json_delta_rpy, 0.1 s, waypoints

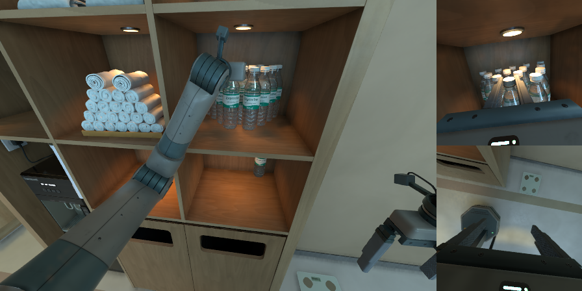R 384 -385 1073, 0 0 -100, 0 -100 0, 128. L 798 22 1465, 99 -17 -1, -17 -99 0, 32. Base. Head 6 29. Camera 147 7 1508, 87 9 -48, 10 -99 0

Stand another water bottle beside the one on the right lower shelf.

{"right": {"position": {"x": -1.0, "y": 0.5, "z": 0.5}, "rotation": {"roll": 0.2, "pitch": -0.1, "yaw": 0.1}}, "left": {"position": {"x": -28.8, "y": -1.8, "z": 14.2}, "rotation": {"roll": -0.1, "pitch": -0.8, "yaw": 0.2}, "grip": 0.20}, "base": {"forward": 0.3, "left": -0.3, "turn_left": 0.0}, "head": {"pan": -0.5, "tilt": -0.3}}
